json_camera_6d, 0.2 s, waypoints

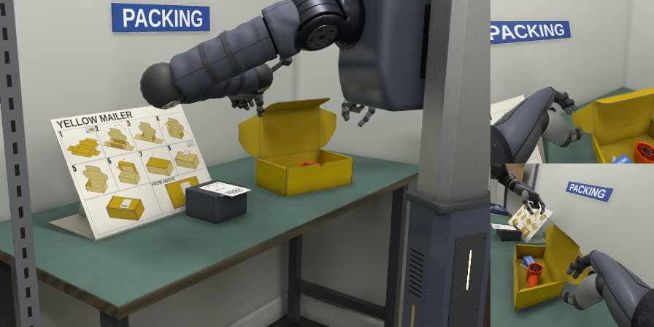R 350 -141 1879, -43 90 -5, -90 -42 7, 31, tips 15 24 124, 24 70 125, 6 70 125, -10 41 66, -22 39 60. L 25 -155 1648, 23 62 75, 60 52 -61, 33, tips 15 -23 124, 23 -71 125, 6 -71 125, -10 -40 66, -21 -39 60. Base. Camera 486, 0 -97 -23
{"right": {"position": [0.350, -0.141, 1.879], "rotation": [-0.041, -0.069, -0.997, -0.903, -0.424, 0.067], "gripper": 0.031, "thumb": [0.015, 0.024, 0.124], "index": [0.024, 0.070, 0.125], "middle": [0.006, 0.070, 0.125], "ring": [-0.010, 0.041, 0.066], "little": [-0.022, 0.039, 0.060]}, "left": {"position": [0.025, -0.155, 1.648], "rotation": [0.769, -0.587, 0.253, 0.598, 0.521, -0.610], "gripper": 0.033, "thumb": [0.015, -0.023, 0.124], "index": [0.023, -0.071, 0.125], "middle": [0.006, -0.071, 0.125], "ring": [-0.010, -0.040, 0.066], "little": [-0.021, -0.039, 0.060]}, "base": [0.000, 0.000, 0.000]}

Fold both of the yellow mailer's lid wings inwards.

{"right": {"position": [0.357, -0.158, 1.888], "rotation": [-0.161, -0.171, -0.972, -0.881, -0.420, 0.219], "gripper": 0.031, "thumb": [0.015, 0.024, 0.124], "index": [0.023, 0.070, 0.125], "middle": [0.006, 0.071, 0.125], "ring": [-0.010, 0.041, 0.065], "little": [-0.022, 0.039, 0.060]}, "left": {"position": [0.009, -0.153, 1.660], "rotation": [0.734, -0.636, 0.237, 0.598, 0.441, -0.669], "gripper": 0.033, "thumb": [0.015, -0.022, 0.124], "index": [0.023, -0.070, 0.125], "middle": [0.006, -0.071, 0.125], "ring": [-0.010, -0.040, 0.066], "little": [-0.021, -0.039, 0.060]}, "base": [0.000, 0.000, 0.000]}
